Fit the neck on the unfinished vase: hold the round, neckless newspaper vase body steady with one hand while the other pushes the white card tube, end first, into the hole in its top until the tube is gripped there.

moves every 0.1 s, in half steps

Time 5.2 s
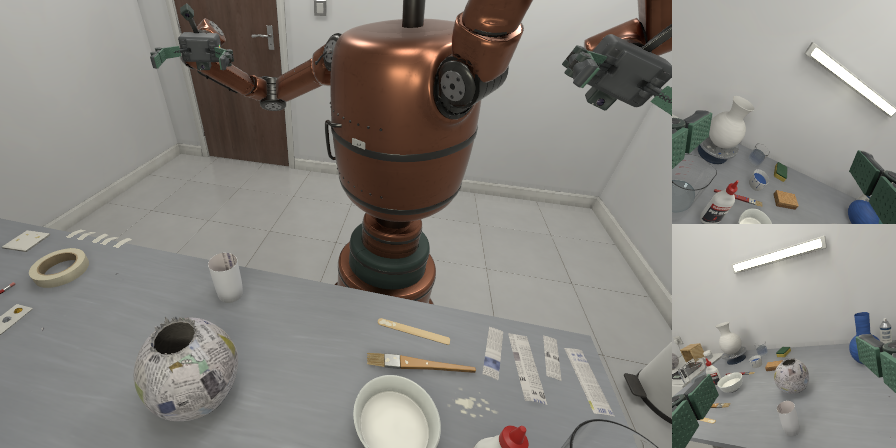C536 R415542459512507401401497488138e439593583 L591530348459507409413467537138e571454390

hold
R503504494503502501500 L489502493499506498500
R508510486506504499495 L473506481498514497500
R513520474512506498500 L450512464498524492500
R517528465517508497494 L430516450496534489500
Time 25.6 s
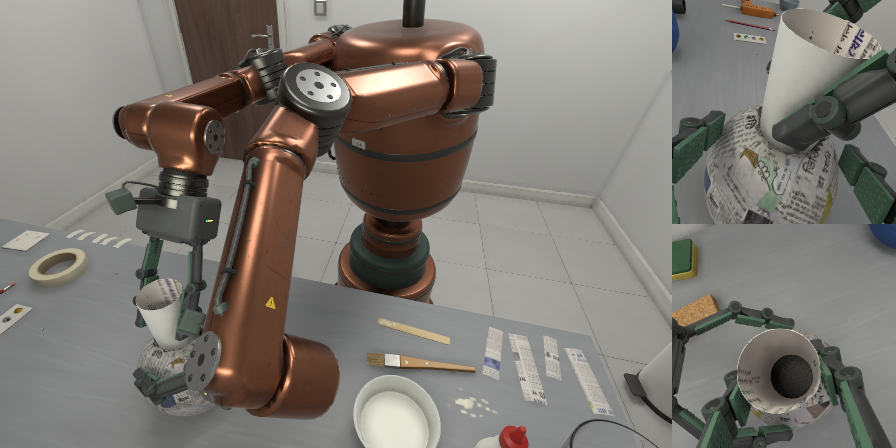C536 R440601327484585449405500531056e463546446 L442616326427550547554500584119e491541371

hold
hold
R500510500
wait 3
L500500500500500500519
hold
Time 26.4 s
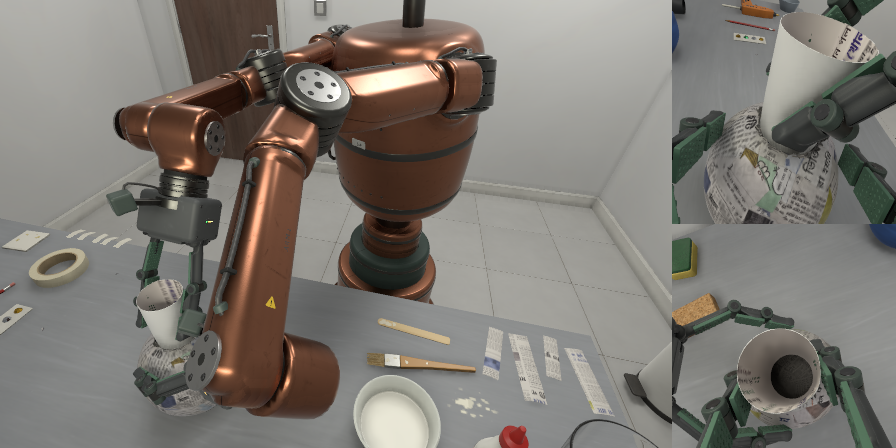C536 R440602327484585449405500531056e462547446 L442616326427550547554500584119e491541371

hold
hold
hold
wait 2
R500502500
R500498500
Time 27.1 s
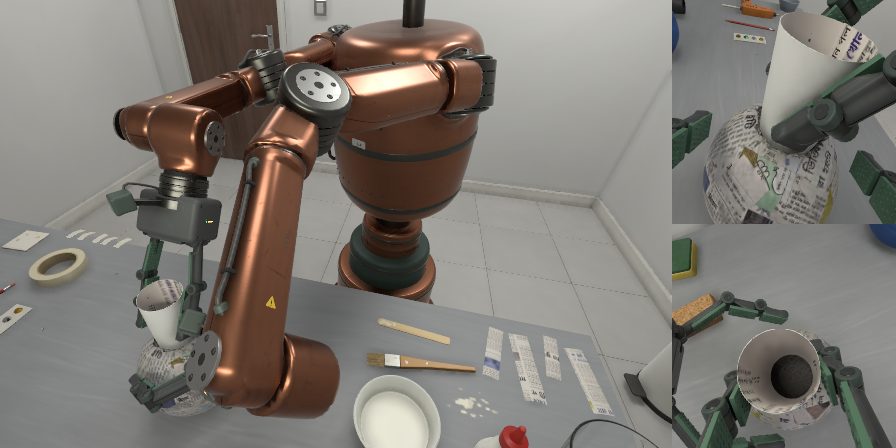C536 R440602327484585449405500531056e462547446 L442616326427550547554500584138e491541371

R500494500
R500490500
hold
R501492502
hold
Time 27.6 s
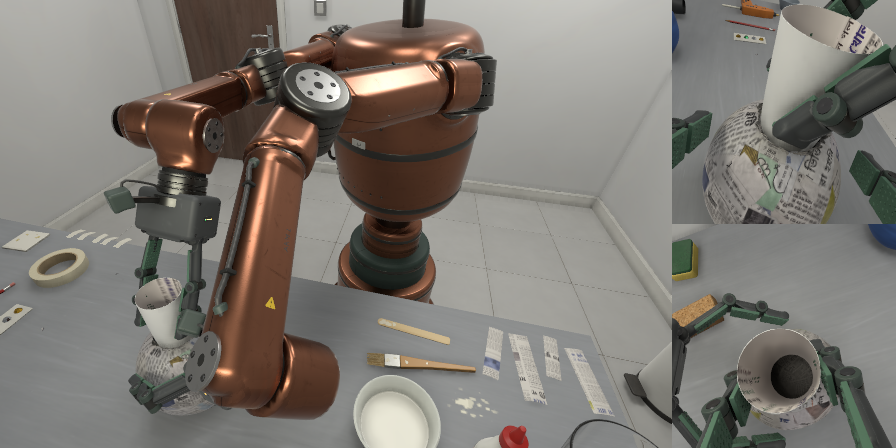C536 R440600326484585449405500531056e462546446 L442616326427550547554500584138e491541371

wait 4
R501498502
L501498502
hold
hold
hold
R499504503
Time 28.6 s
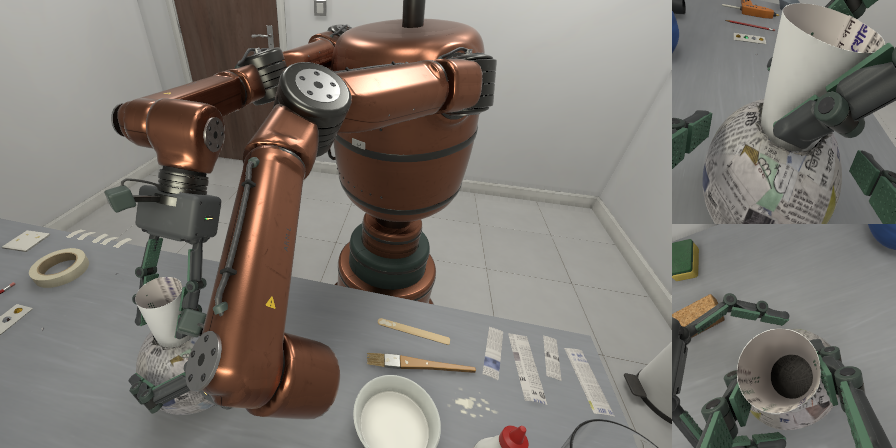C536 R440600327484585449405500531056e462546447 L442616326427550547554500584138e491540371

R501510502
hold
R500504500500500500532
R500500500
hold
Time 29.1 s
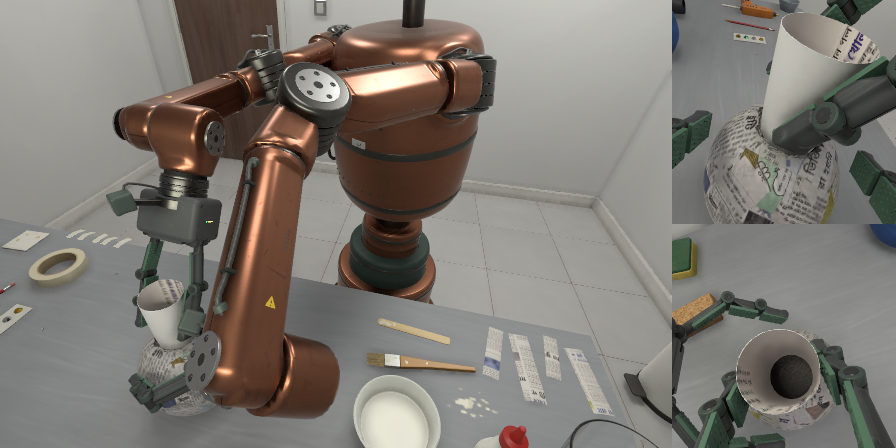C536 R440601327484585449405500531064e462547447 L442616326427550547554500584138e491540371

hold
hold
hold
R502496503 L502496499
R504478511 L516482491
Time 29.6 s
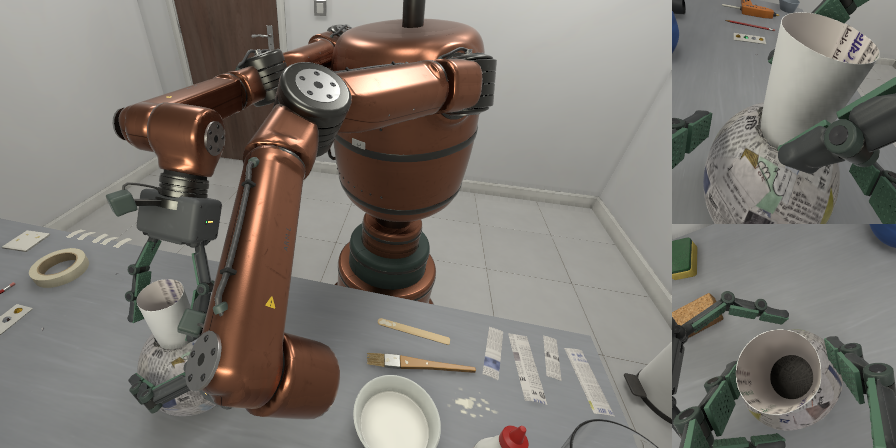C536 R440601327484585449405500531088e462547446 L442616326427550547554500584138e491540371

R507454524 L534464479
R510426538 L555444467
R515406547 L570430458
R514396545 L576424452
R513396539502500499500 L575426453
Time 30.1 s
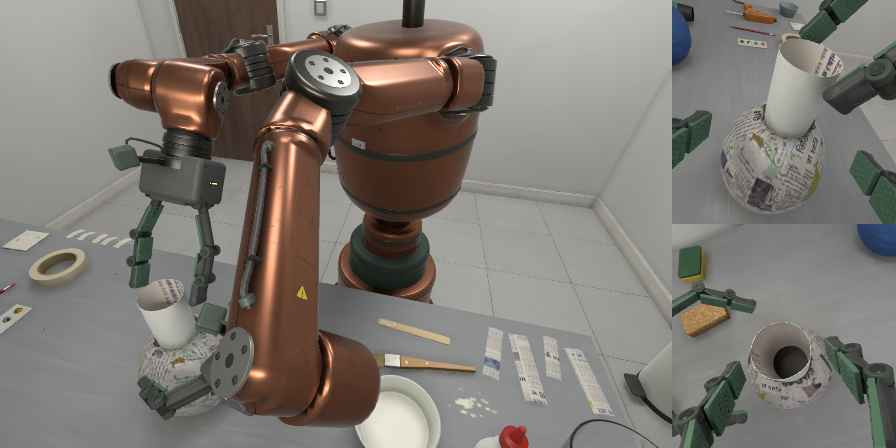C536 R442587333483584449405500531088e450542453 L453605319427550546554500584138e495535367

R510408529 L562438460e534468467
R507426521 L548452471e527474475
R505454513 L527470482e517484486
L514484492e509492492
Le506496494
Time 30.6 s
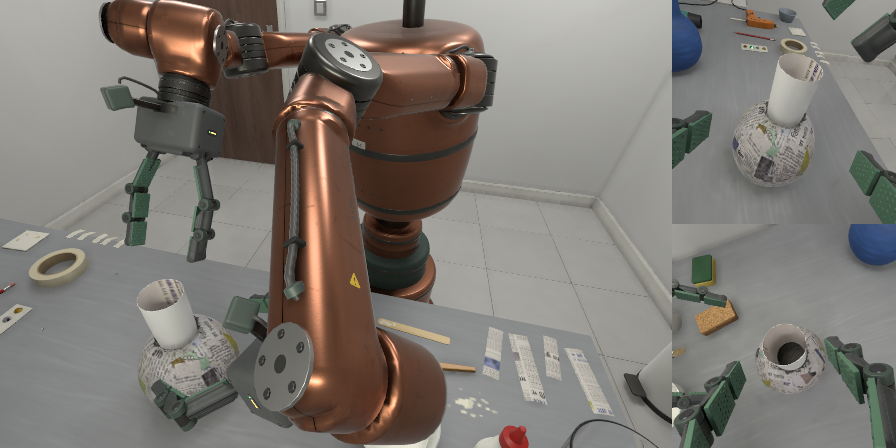C536 R443574337484585449405500531088e448535456 L462596314427550547554500584138e500530362

hold
L501500502
hold
hold
hold
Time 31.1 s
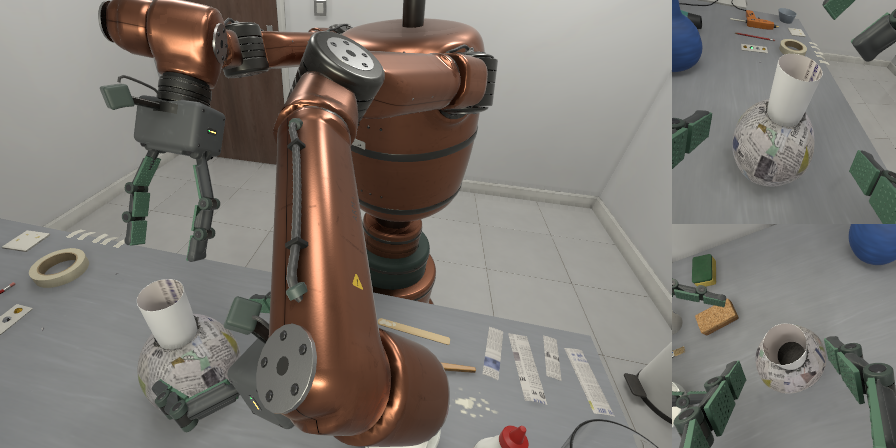C536 R444574337484585450405500531088e448535456 L462596313427550547554500584138e500530362

hold
hold
hold
hold
hold
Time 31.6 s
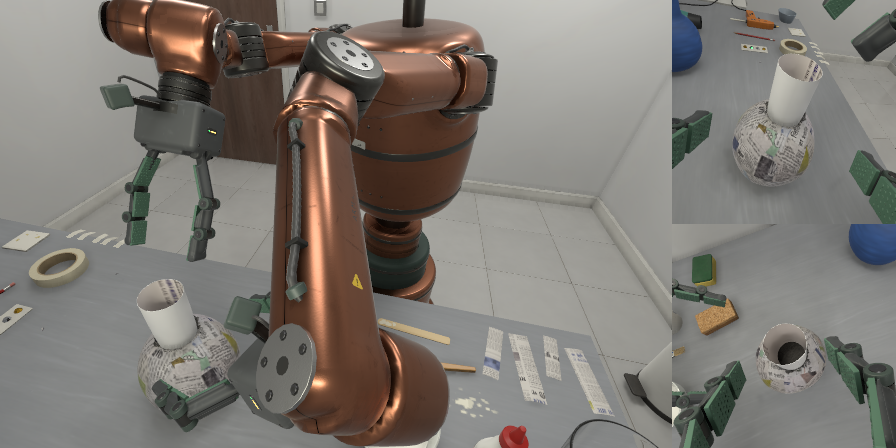C536 R444574337484585450405500531088e448535456 L462596313427550547554500584138e500530362

hold
hold
hold
hold
hold
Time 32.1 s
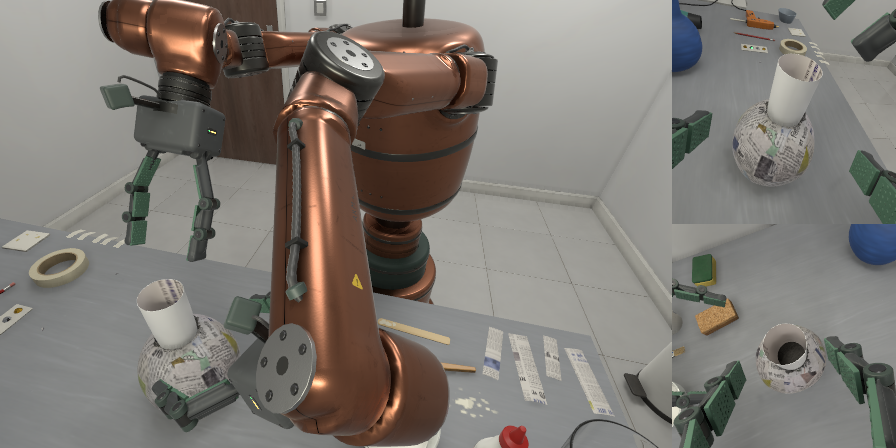C536 R444574337484585450405500531088e448535456 L462596313427550547554500584138e500530362

done
